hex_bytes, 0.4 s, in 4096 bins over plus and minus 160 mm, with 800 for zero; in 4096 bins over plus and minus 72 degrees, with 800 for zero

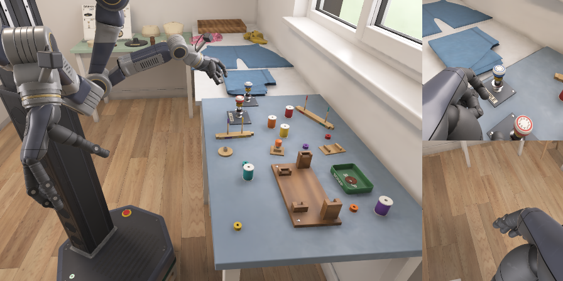R -238 336 373, 56 83 -3, -51 32 -80, 96, tips 15 -12 123, 21 106 124, 4 106 125, -13 107 122, -28 104 102. L 51 431 1035, 60 78 -19, -31 0 -95, 30, tips 16 -16 107, 16 -79 108, 6 -44 74, -10 -40 66, -22 -40 58. Base. Camera 591, -1 57 82, 100 1 0

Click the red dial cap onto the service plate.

8008058008008008000008008008008008008008008008008008008008008008007AB80878880083E801ADE80080080080080080080080080080080080080A80D80C800800800
